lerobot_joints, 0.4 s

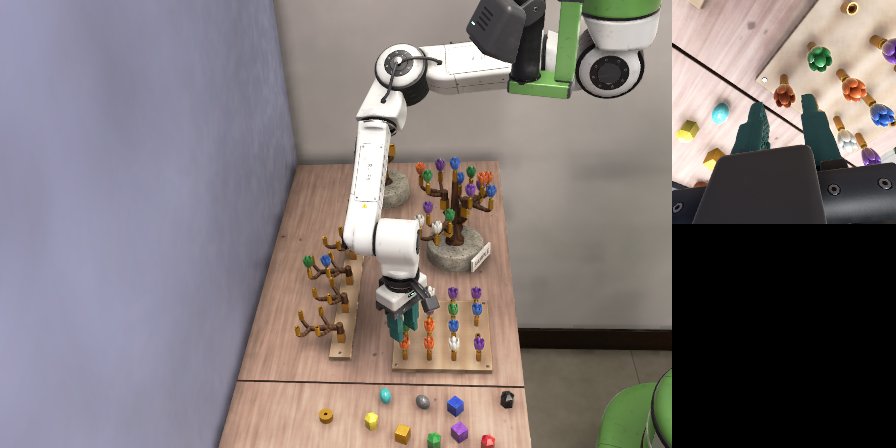R joints -7 88 -125 91 -93 55 -57, 622 335 101, 1 0 -100, -39 -92 0, 32. Torso joints 527. Base. Camera 246 1300 1149, 37 -71 -60, -92 -39 -10
{"j1.pos": -7.2, "j2.pos": 88.4, "j3.pos": -125.2, "j4.pos": 91.3, "j5.pos": -93.2, "j6.pos": 55.1, "j7.pos": -56.8, "grip.pos": 34, "t1.pos": 527.4, "forward.pos": 0.0, "left.pos": 0.0, "turn_left.pos": 0.0}

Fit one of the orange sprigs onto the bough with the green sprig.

{"j1.pos": -8.1, "j2.pos": 85.0, "j3.pos": -126.7, "j4.pos": 87.9, "j5.pos": -94.9, "j6.pos": 53.4, "j7.pos": -57.5, "grip.pos": 34, "t1.pos": 527.4, "forward.pos": 0.1, "left.pos": -0.1, "turn_left.pos": 0.0}
